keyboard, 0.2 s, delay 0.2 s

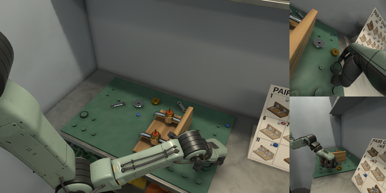R 205 807 521, 0 100 0, 81 0 58, 20, tips 23 29 129, 23 82 131, 8 54 76, -13 52 68. Base. Camera 841, -2 66 75, 100 3 0

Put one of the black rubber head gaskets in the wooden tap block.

> a14 r29 w7 q2 x15
